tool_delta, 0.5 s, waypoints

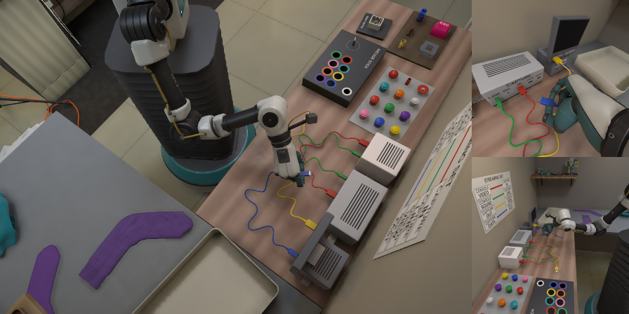R 121 915 351, 42 91 -4, -8 -1 -100, 4, tips 18 33 107, 20 59 108, 7 45 63, -10 43 56, -22 42 51. Base. Camera 1012, -8 91 42, 100 9 0

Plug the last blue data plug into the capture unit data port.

R489571542474500554496t500507496i500491495m500500500r500500500l501500500 B500500500
